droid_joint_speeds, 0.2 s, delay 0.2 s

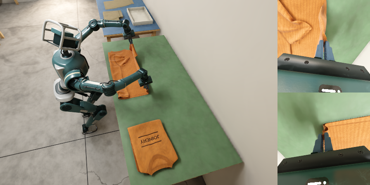R joints 117 47 -123 75 -77 70 -60, 591 -361 883, 26 -3 -97, -96 11 -26, 7. L joints 118 17 -111 53 112 -84 115, 630 151 998, 24 -3 -97, 96 -13 24, 5. Torso joints 249. Base. Camera 168 -1114 1943, 25 55 -80, 93 -37 3

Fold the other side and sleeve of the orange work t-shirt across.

[0.01, 0.31, 0.12, 0.49, -0.46, -0.13, 0.34, 0.93, 0.22, 0.45, -0.08, 1.01, -0.28, 0.41, 0.55, 0.94, -0.002, 0.000, 0.000, 0.00]
